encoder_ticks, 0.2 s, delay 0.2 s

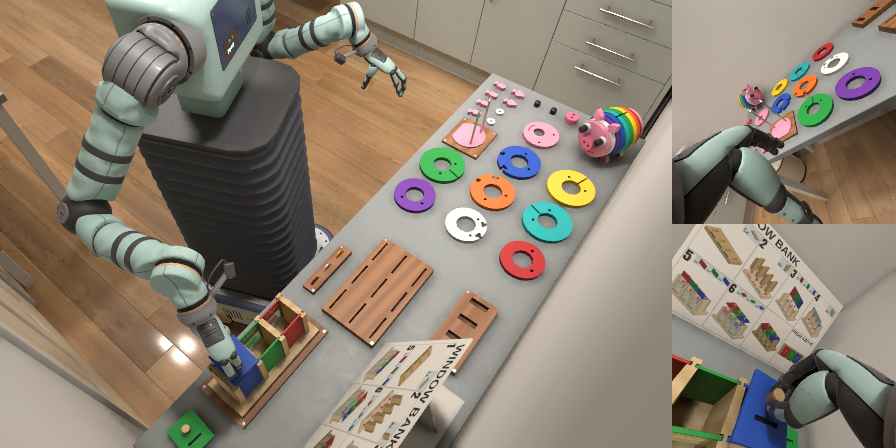R joints -27 32 34 119 50 -82 55, 248 -573 149, 7 -2 -100, 69 -72 6, 8, tips 14 28 104, 18 49 106, 4 49 104. L joints -8 6 -8 135 33 -106 41, 341 216 139, 0 0 -100, -100 0 0, 81, tips 13 10 103, 18 -89 104, 3 -90 105. Torso joints 341. Base. Camera 535 -814 1023, -18 54 -82, 96 28 -3
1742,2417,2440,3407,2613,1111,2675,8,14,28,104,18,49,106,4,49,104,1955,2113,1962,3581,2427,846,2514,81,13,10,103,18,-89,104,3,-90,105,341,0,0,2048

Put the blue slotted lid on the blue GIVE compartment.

1731,2427,2428,3392,2614,1152,2620,0,16,36,102,17,39,103,4,49,104,1954,2113,1962,3581,2427,847,2514,81,13,10,103,18,-89,104,3,-90,105,341,0,0,2048
